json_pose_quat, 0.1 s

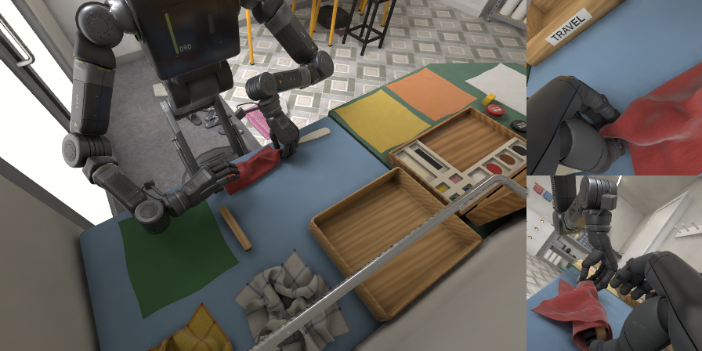R 401 -106 52, -9 76 -65, -8 64 76, 65, tips 15 7 124, 21 87 125, 4 86 126, -13 87 122, -27 89 109. L 381 105 14, 0 0 -100, -98 -21 0, 4, tips 16 -40 122, 21 -58 125, 4 -59 125, -13 -54 122, -28 -56 109. Base. Camera 824 -219 663, -50 28 -82, 52 85 -2
{"right": {"position": [0.401, -0.106, 0.052], "rotation": [0.024, 0.055, -0.906, -0.420], "gripper": 0.065, "thumb": [0.015, 0.007, 0.124], "index": [0.021, 0.087, 0.125], "middle": [0.004, 0.086, 0.126], "ring": [-0.013, 0.087, 0.122], "little": [-0.027, 0.089, 0.109]}, "left": {"position": [0.381, 0.105, 0.014], "rotation": [0.001, -0.779, 0.627, 0.001], "gripper": 0.004, "thumb": [0.016, -0.040, 0.122], "index": [0.021, -0.058, 0.125], "middle": [0.004, -0.059, 0.125], "ring": [-0.013, -0.054, 0.122], "little": [-0.028, -0.056, 0.109]}, "base": [0.000, 0.000, 0.000]}

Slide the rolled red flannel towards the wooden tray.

{"right": {"position": [0.401, -0.095, 0.052], "little": [-0.027, 0.088, 0.109]}, "left": {"position": [0.381, 0.105, 0.013], "rotation": [0.000, -0.779, 0.627, 0.002], "gripper": 0.000, "thumb": [0.016, -0.044, 0.121], "index": [0.021, -0.053, 0.124], "middle": [0.004, -0.057, 0.124]}}
